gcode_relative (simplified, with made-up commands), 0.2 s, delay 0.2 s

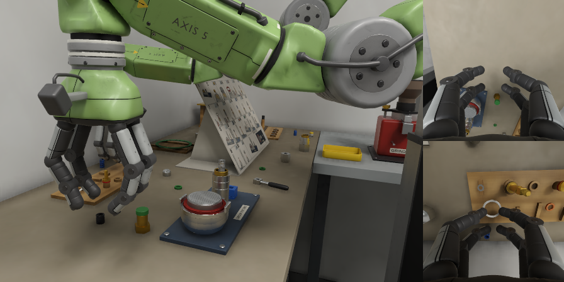R 637 -182 44, 0 0 -100, 21 98 0, 19, tips 18 -18 145, 18 17 145, -18 12 144, -18 -13 144. L 467 271 130, 0 0 -100, 100 -10 0, 32, tips 18 24 146, 18 -24 147, -18 -24 146, -18 24 147. Base. Camera 304 630 287, 9 -97 -22, -99 -10 3

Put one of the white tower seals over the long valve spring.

T1 G91 G1 X-10.0 Y-2.5 Z36.2 A0.0 B0.0 C0.0 S4.1
